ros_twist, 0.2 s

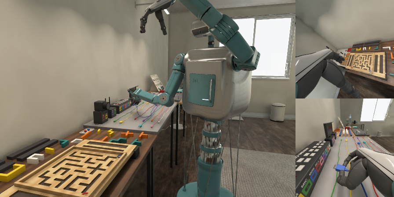R 203 -708 63, 23 -61 -76, -93 -36 1, 6, tips 20 30 108, 21 59 110, 6 45 63. L 559 99 574, 0 0 -100, -100 0 0, 96, tips 15 12 123, 21 -106 124, 4 -106 125. Base. Camera 1066 794 436, -55 -81 -18, -83 56 0

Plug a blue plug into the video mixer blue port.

right_twist: {linear: {x: 0.042, y: -0.039, z: -0.024}, angular: {x: 0.04, y: 0.05, z: 0.65}}
right_gripper: {position: 0.000}
right_thumb: {thumb_x: 0.000, thumb_y: 0.000, thumb_z: 0.000}
right_index: {index_x: 0.000, index_y: 0.000, index_z: 0.000}
right_middle: {middle_x: 0.000, middle_y: 0.000, middle_z: 0.000}
left_twist: {linear: {x: 0.000, y: 0.000, z: 0.000}, angular: {x: 0.00, y: 0.00, z: 0.00}}
left_gripper: {position: 0.096}
left_thumb: {thumb_x: 0.000, thumb_y: 0.000, thumb_z: 0.000}
left_index: {index_x: 0.000, index_y: 0.000, index_z: 0.000}
left_middle: {middle_x: 0.000, middle_y: 0.000, middle_z: 0.000}
cmd_vel: {linear: {x: 0.000, y: 0.000}, angular: {z: 0.00}}
